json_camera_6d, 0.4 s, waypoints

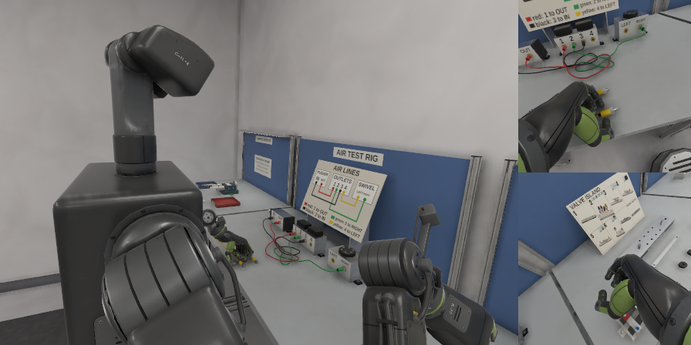R 314 246 449, 27 53 81, 80 34 -49, 12, tips 17 28 107, 17 66 108, 6 43 74, -10 40 66, -22 39 60. L -68 350 1007, 18 96 -20, -86 5 -51, 12, tips 17 -28 106, 18 -66 107, 6 -44 74, -10 -40 66, -22 -40 59. Base. Camera 535, 4 -98 -18
{"right": {"position": [0.314, 0.246, 0.449], "rotation": [0.529, -0.780, 0.332, 0.804, 0.337, -0.489], "gripper": 0.012, "thumb": [0.017, 0.028, 0.107], "index": [0.017, 0.066, 0.108], "middle": [0.006, 0.043, 0.074], "ring": [-0.010, 0.040, 0.066], "little": [-0.022, 0.039, 0.060]}, "left": {"position": [-0.068, 0.350, 1.007], "rotation": [0.479, -0.266, -0.836, -0.859, 0.055, -0.510], "gripper": 0.012, "thumb": [0.017, -0.028, 0.106], "index": [0.018, -0.066, 0.107], "middle": [0.006, -0.044, 0.074], "ring": [-0.010, -0.040, 0.066], "little": [-0.022, -0.040, 0.059]}, "base": [0.000, 0.000, 0.000]}

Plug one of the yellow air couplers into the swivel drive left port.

{"right": {"position": [0.314, 0.246, 0.449], "rotation": [0.528, -0.781, 0.333, 0.805, 0.335, -0.490], "gripper": 0.012, "thumb": [0.017, 0.027, 0.106], "index": [0.017, 0.067, 0.107], "middle": [0.006, 0.043, 0.074], "ring": [-0.010, 0.040, 0.066], "little": [-0.021, 0.039, 0.060]}, "left": {"position": [-0.068, 0.358, 1.008], "rotation": [0.479, -0.265, -0.837, -0.858, 0.057, -0.510], "gripper": 0.011, "thumb": [0.017, -0.030, 0.106], "index": [0.017, -0.063, 0.108], "middle": [0.006, -0.044, 0.074], "ring": [-0.010, -0.040, 0.065], "little": [-0.021, -0.039, 0.059]}, "base": [0.000, 0.000, 0.000]}
